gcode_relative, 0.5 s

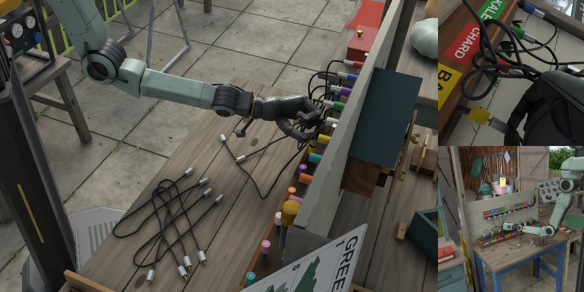R 681 -365 165, 40 -90 -19, 92 38 11, 0, tips 21 45 128, 25 65 132, 9 52 85, -13 49 75. Base. Camera 163 -1175 980, 21 70 -68, 96 -29 0

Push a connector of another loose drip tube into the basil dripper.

G91 G1 X-0.1 Y1.8 Z3.9
M100 (thumb) 0.4 2.5 -1.1
M100 (index) 0.3 -4.3 -3.1
M100 (middle) 0.0 0.0 -0.9
M100 (ring) 0.0 0.0 -1.0
